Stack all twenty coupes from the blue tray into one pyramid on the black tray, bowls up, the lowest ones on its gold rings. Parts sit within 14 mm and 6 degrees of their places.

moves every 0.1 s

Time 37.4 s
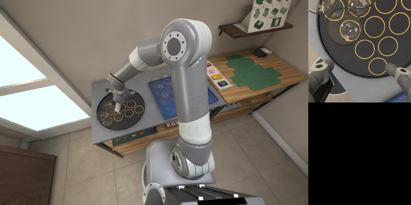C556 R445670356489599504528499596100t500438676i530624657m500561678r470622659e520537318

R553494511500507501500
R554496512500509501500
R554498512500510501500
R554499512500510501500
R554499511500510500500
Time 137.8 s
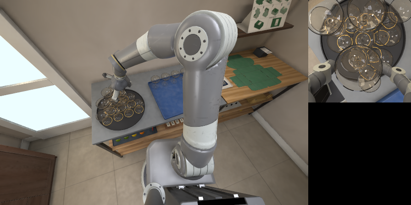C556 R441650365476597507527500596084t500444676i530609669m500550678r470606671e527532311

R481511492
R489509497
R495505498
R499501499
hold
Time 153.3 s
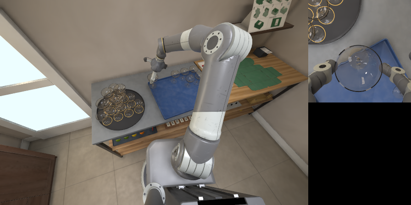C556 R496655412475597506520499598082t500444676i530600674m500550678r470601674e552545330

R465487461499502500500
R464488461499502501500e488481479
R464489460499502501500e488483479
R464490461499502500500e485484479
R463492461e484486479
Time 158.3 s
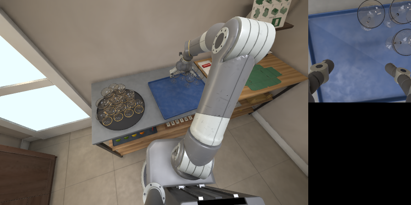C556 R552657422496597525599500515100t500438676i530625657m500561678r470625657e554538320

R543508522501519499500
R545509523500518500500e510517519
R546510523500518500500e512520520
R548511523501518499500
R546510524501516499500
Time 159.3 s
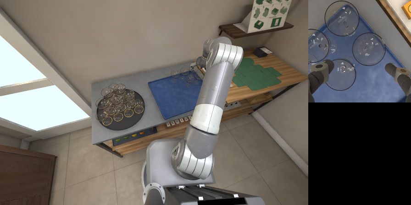C556 R600669447509597523592501461100t500438676i530625657m500561678r470625657e565565343

R527516514
R518512509
R511508505
hold
R501501501
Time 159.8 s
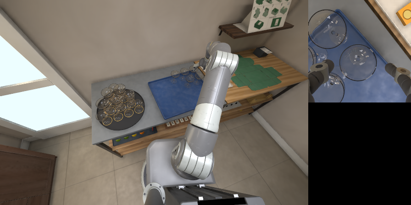C556 R609675451510597524592500460100t500438676i530625657m500561678r470625657e570575348

hold
hold
R499513500
R499526500t500503500i500498502m500495500r500499501
R500527500i500501500m500497500r500500499
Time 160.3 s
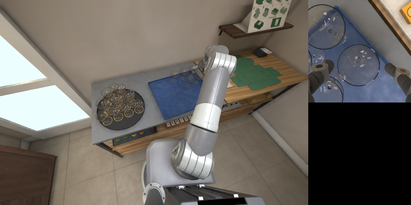C556 R608683451510597524592500460097t500439676i530624657m500559678r470625657e570578349

R500517500t500511500m500490500
R500507500m500489500r500501499
Rm500488500r500503497
Rt500496500i500499500m500499500r500503497
Rt500499500i500496503m500495500r500499501
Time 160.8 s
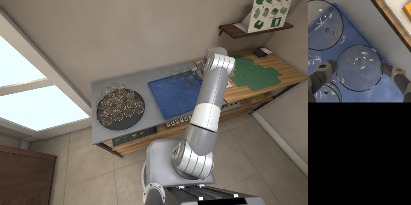C556 R609686452510597524592500460085t500444676i530622659m500552678r470620661e570580350

Ri500493506r500496503
Rt500505499i500494504m500493499r500494504
Rt500506499i500496503m500493499r500494505
Ri500498502r500492506
Rt500506500m500493500r500492505
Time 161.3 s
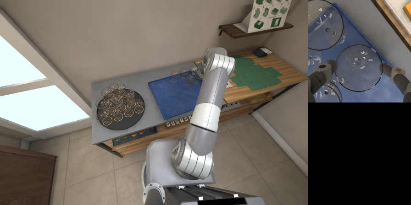C556 R608686452510597524592500460083t500444676i530611668m500550678r470611668e570580350

R500499499i500501499r500496503
R501496499r500497502
R502491499i500498501m500492499r500497501
R505481498i500496502r500500499e505491494
R507472496i500496503r500499500
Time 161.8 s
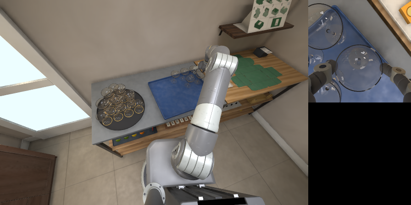C556 R609682451511597524592500460083t500445676i530609669m500551678r470606671e571578348

R511461495500499500500t500505500i500495503r500495503
R512453494
R507448494500497500500i500499500r500495503
R497449494500495500500i500499500
R479457494499495500500i500498501
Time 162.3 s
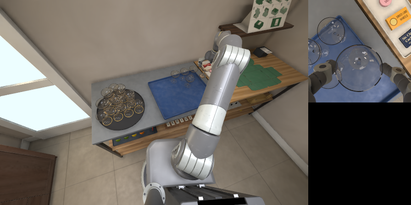C556 R613657448510596525593500464083t500445676i530604672m500551678r470601674e571566342

R463467493499495500500i500496502
R452479493499494500500
R448487492500493500500
R447493492500493501500e482478487
R446495492499493501500e483482488
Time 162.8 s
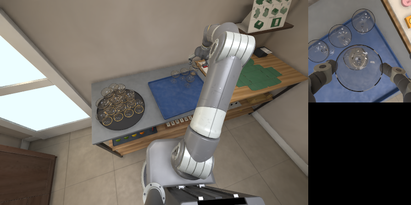C556 R585646443506596526597500477083t500445676i530601673m500551678r470600674e561551334

R446496492499493500500e482485490
R445498493500492500500
R446498493500492500500
R447499492499492501500
R446499492499491501500
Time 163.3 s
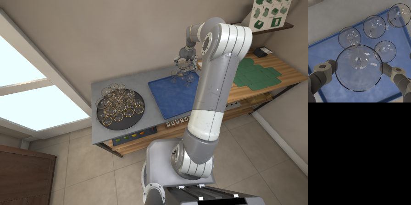C556 R556645439502597526600500492083t500445676i530601674m500551678r470600674e550544329

R446499493500491500500
R446499493500491500500
R446499492500491501500
R447499492500491501500
R447500492500491500500
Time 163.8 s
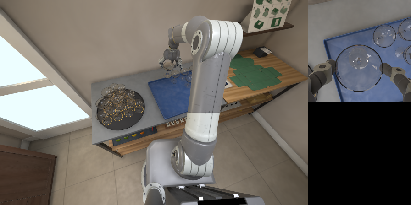C556 R529645435498597526600500507083t500445676i530601674m500551678r470600674e541540326

R446500493500491500500e486499500
R446499493499492500500e487500501
R447499493499492500500
R447500493500491501500
R446500492500491501500
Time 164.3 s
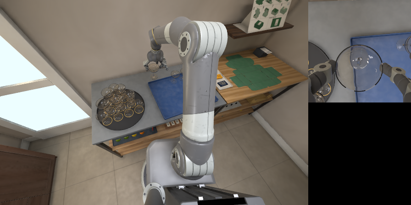C556 R496645430493597525597500525083t500445676i530601674m500551678r470600674e532541326

R446500492500492500500
R447500492500492500500
R447500492501492501500
R447500492501492501500
R446500492500493500500
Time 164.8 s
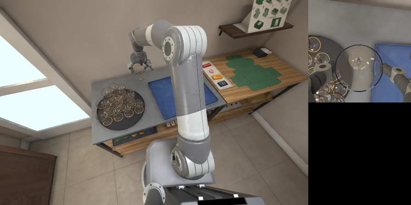C556 R466645425490597524592500539083t500445676i530601674m500551678r470600674e521544328

R446500491500493500500e479512506
R447501490500493500500e480512506
R448500489500494501500e478512504
R447501487500494501500e475512503
R448503483501495500500e475512501
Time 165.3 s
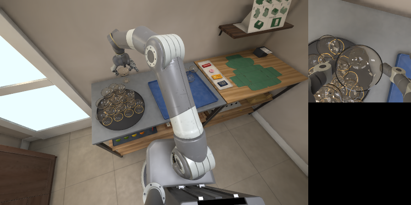C556 R440646420487597522587500549083t500445676i530601674m500551678r470600674e508551330

R451504480501496500500e476510498
R457507474500497501500
R464509471500498501500
R475512473
R484511478
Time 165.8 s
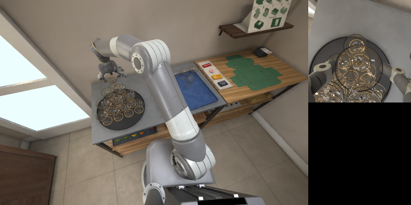C556 R418651405486597522585500553083t500445676i530601674m500551678r470600674e498554327

R492509485
R497506491
R499503496
hold
hold
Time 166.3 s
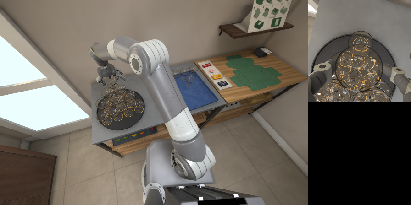C556 R416654401486597522585500553083t500445676i530601674m500551678r470600674e496553325

hold
R502507497
R502513494
R502512495
R501506499t500504500m500494500
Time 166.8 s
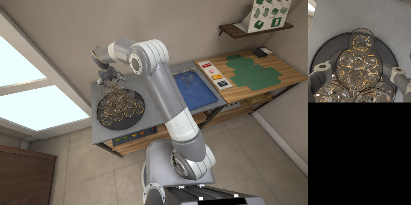C556 R417658400486597522585500553083t500445676i530601674m500551678r470600674e496553326

R501502500499500499500t500501500m500498500
Rt500499500m500501500
R500500500499500499500t500498500m500502500
Rt500497500m500503500
Rt500495500m500504500
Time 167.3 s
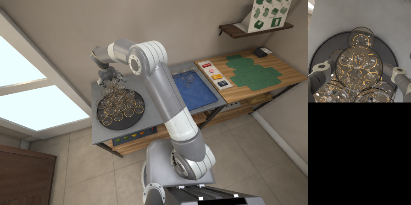C556 R417659400487597521585500553087t500443676i530601674m500553678r470600674e495554326

R500499500t500494500i500512493m500506500r500512493
R499495501t500497500i500516490m500505500r500516490
R498490502i500516489r500518487
R499482502i500512490
R502476502t500498500i500509493m500503500r500509493
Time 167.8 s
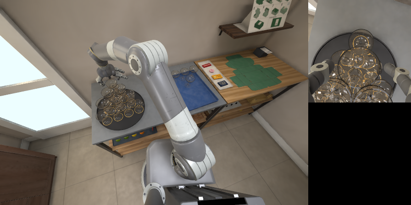C556 R416653400487597521585500553097t500439676i530620661m500559678r470620661e496554325

R513475504t500498500m500502500
R527480506i500503498r500503497
R540487510r500501499
R548492511
R550497511500501500500e531485499
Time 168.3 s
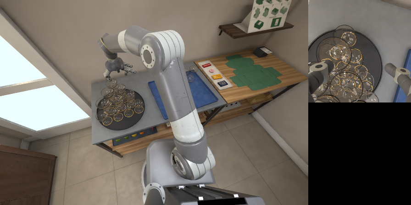C556 R432645405487597521585500553100t500437676i530624658m500560678r470624657e506546323

R551501512500502500500i500501499
R552504512
R552505512500502500500
R551506512500502500500
R551507512500502500500i500502498
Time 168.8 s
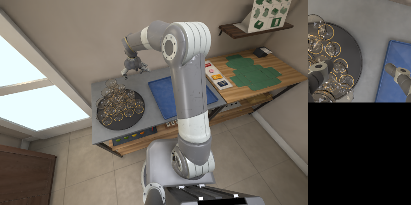C556 R463648412487597522586500550100t500437676i530623658m500560678r470625657e520540323

R551508512500502500500
R551507512500503499500
R550508511500503499500
R551508511500502500500
R551508512500503500500
